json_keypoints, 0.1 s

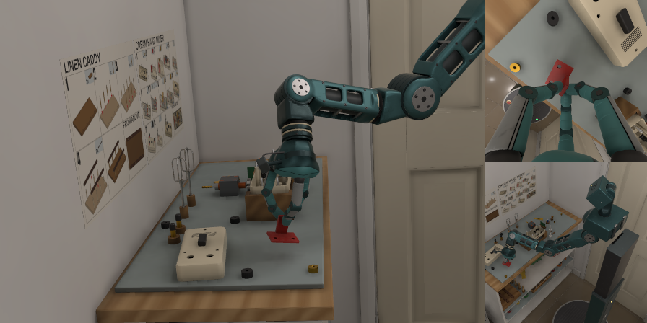R 582 248 97, 24 -4 -97, 34 -93 12, 3, tips 0 -14 153, 6 4 149, -7 4 150. Base. Camera 487 1444 527, 14 -96 -25, -99 -12 -8
{"arm": {"points": [553.6, 253.6, 213.7, 578.0, 259.0, 95.8, 585.8, 237.6, 98.7], "thumb": [0.0, -14.0, 152.5], "index": [6.5, 3.7, 149.5], "middle": [-6.8, 3.9, 149.6]}, "base": [0.0, 0.0, 0.000]}

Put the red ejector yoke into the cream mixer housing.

{"arm": {"points": [543.1, 238.7, 218.7, 578.9, 244.2, 103.6, 592.1, 224.2, 109.4], "thumb": [0.0, 9.9, 138.1], "index": [-6.5, -10.3, 138.5], "middle": [6.7, -10.1, 138.1]}}
